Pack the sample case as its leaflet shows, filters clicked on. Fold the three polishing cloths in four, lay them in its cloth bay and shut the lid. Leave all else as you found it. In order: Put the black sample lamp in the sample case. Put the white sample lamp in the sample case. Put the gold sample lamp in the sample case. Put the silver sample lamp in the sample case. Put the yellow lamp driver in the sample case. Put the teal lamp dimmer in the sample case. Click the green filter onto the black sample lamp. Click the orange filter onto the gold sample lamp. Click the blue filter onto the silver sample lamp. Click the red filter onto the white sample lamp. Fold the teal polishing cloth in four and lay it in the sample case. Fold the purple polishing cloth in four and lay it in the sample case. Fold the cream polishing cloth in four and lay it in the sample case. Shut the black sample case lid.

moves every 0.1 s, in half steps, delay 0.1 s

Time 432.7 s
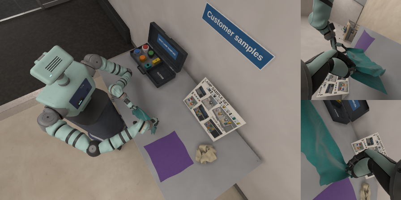C564 R505756327514598487566500575000t514537602i518548605m504547605e419712281 L468756360541591502442525577000t513463602i518453605m503454603e447757441

hold
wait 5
B499499503
B498497511
B497494520
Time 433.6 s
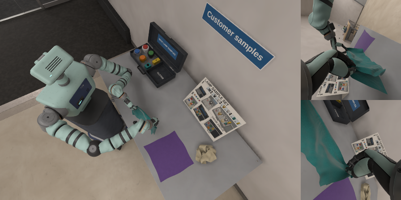C564 R506756328514598487565500576000t514537602i518548605m504547605e420712282 L468756361541591503441525576000t513463602i518453605m503454603e446757442

B495491529
L496496498 B493488537
B492486545
B491484553
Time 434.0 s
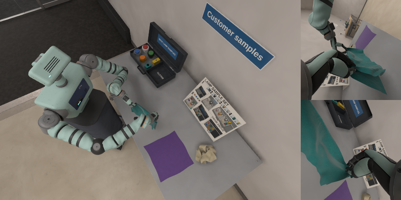C564 R505756341516598489556500583000t514537602i518548605m504547605e426712285 L464756369541591507433525570000t513463602i518453605m503454603e434757446

B490482560
R498498500 B490480565
B489478570
B488476574
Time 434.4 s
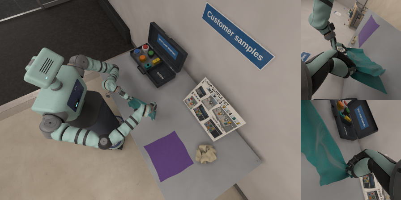C564 R503756363517598492539501592000t514537602i518548605m504547605e435712292 L456756382539591515420525555000t513463602i518453605m503454603e411757452

B487476577
B487475579
B487475580
B488475580
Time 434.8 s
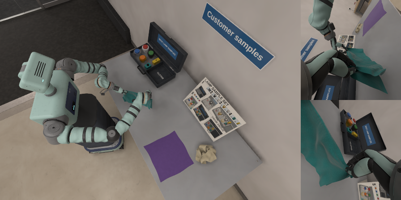C564 R492756388519598497516500599000t514537602i518548605m504547605e444712304 L443755396534591524409525534000t513463602i518453605m503454603e383757453

B488475579
Lt502491497 B488476578
B488477574
B488478570
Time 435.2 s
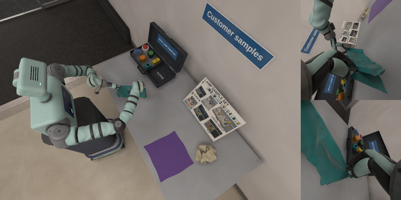C564 R478756410519598501492500600000t514537602i518548605m504547605e451712317 L428756406527591531404525512000t513463602i518453605m503453603e355757447

Li499509497m501502500 B489480565
Lt502491496i499510496 B490482559
B492484552
Lt502490496 B493486545
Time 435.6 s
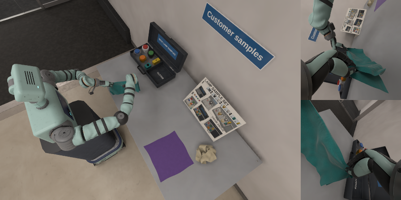C564 R463756423519598505474500597000t514537602i518548605m504547605e453712327 L414755410521591536403525494000t513463602i518453605m504453604e336757438

B494488538
B495491529
Lm500503499 B496494520
B498497511
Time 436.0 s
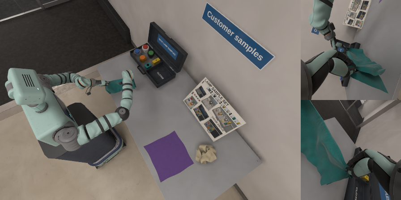C564 R454756429518598506465500594000t514537602i518548605m504547605e454712333 L407756412518591538404525485000t513463602i518453605m504453604e326757432

hold
hold
hold
hold
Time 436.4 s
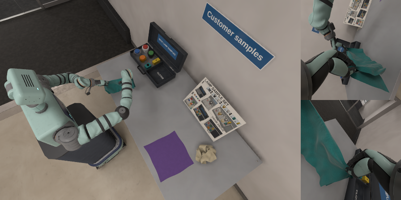C564 R454757430518598506464500593000t514537602i518548605m504547605e454712333 L407756413517591538404525484000t513463602i518453605m504454604e326757432

hold
hold
hold
hold
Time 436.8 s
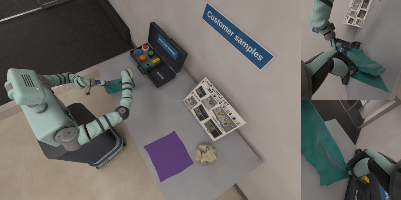C564 R454756430518598507464500593000t514537602i518548605m504547605e454712333 L407756412518591538404525484000t513463602i518453605m504454604e326757432

R505498492500498500500 L507498489500498500500
R512498483 L517498476500496500500
R519500470502496498500 L526496461500494500500
R526502461502492496500 L536498447500494500500
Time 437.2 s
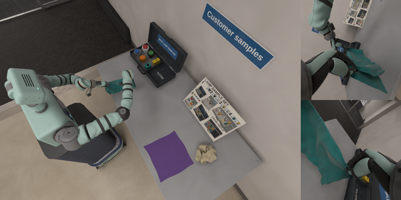C564 R456757427519598507463500593000t514537602i518548605m504547605e456713330 L410756408516591538405525482000t513463602i518453605m504454604e332760427

R531502453500492498500 L541500438502492500500
R533502451500492498500 L541500436502492500500e565512440
R533504451502490496500 L539502436500492498500e558504444
R534508449502490496500 L539502438500492498500e552502443
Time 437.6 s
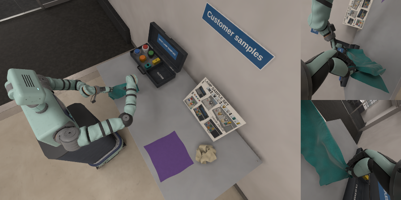C564 R464758417520597510456500590000t514537602i518548605m504547605e460715320 L420757394514591539406525476000t513463602i518453605m504454604e346763413

R534506449500492498500 L539502438500492500500e550498441
R532506447500492498500 L537504438500492500500e546494445
R534508445500494498500 L535506437498494498500e541490452
R534510443 L535506437496498498500e542482468
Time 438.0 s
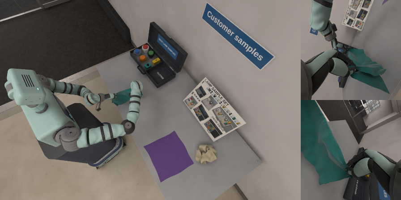C564 R472760406522597512451500587000t514537602i518548605m504547605e463717309 L428758381511591540408525470000t513463602i518453605m504454604e356762400

R532512441500498500500 L535506437496500498500e544472485
R532512441 L533508439496502498500e545464493
R528512445 L526508446494502497500e541466496
R521512452 L521508456e534470498
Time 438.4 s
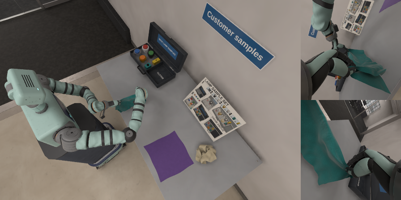C564 R480764393521597513450500587000t514537602i518548605m504547605e465719298 L436760368513592538408525470000t513463602i518453605m504454604e366755397

R516508465 L514506467496502500500e526476499
R508502479 L508502481e518482502
R501498490 L501498492e510490503
R498498498 L498496498
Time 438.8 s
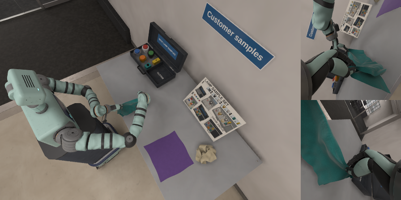C564 R482765387521597513450500587000t514537602i518548605m504547605e465720293 L439762362513592536408525470000t513463602i518453605m504454604e370752396

hold
hold
R496496500
hold
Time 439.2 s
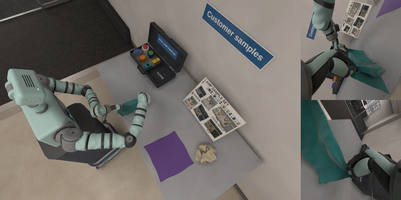C564 R482765387521597512450500587000t514537602i518548605m504547605e465720293 L439762362513592536408525470000t513463602i518453605m504454604e370752396

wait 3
R496496502 L496496502
R494496503 L494496503
hold
hold
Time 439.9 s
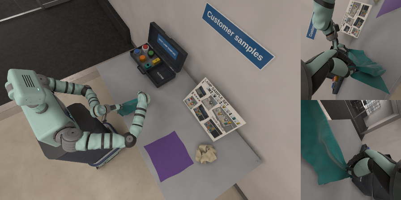C564 R482765388521597512450500587000t514537602i518548605m504547605e465720294 L439762363513592536408525470000t513463602i518453605m504454604e369752396

hold
hold
R498502502 L496502502498500500500
R496508504 L495508506e502492518
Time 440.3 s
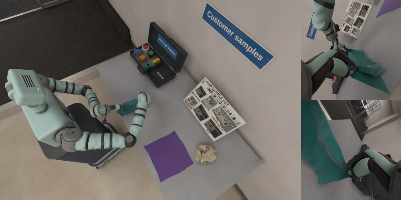C564 R482766388521597512450500587000t514537602i518548605m504547605e465720294 L439762363513593535408524470000t513463602i518453605m504454604e369752397

R493514507 L493512509496500498500e501488530
R493520509 L493516511494500497500e497490532
R491520513 L490516515494502497500e493494531
R488516515 L488514515494502499500e489498531
